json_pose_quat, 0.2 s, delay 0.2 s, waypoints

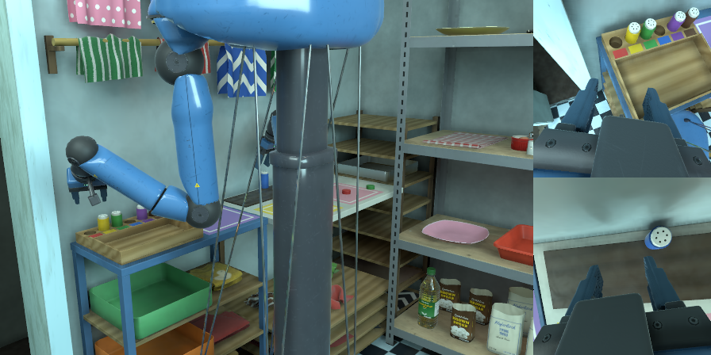R 540 -550 859, 42 3 -91, 5 -100 -1, 56. L 388 309 936, 61 -36 -71, -50 -86 0, 60. Base. Camera -889 970 1323, 66 -71 -24, -74 -68 -1
{"right": {"position": [0.540, -0.550, 0.859], "rotation": [0.011, -0.976, -0.024, -0.217], "gripper": 0.056}, "left": {"position": [0.388, 0.309, 0.936], "rotation": [0.102, 0.892, -0.240, 0.370], "gripper": 0.060}, "base": [0.000, 0.000, 0.000]}

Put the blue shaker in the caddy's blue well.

{"right": {"position": [0.549, -0.590, 0.857], "rotation": [0.011, -0.975, -0.040, -0.218]}, "left": {"position": [0.388, 0.309, 0.935], "gripper": 0.061}}
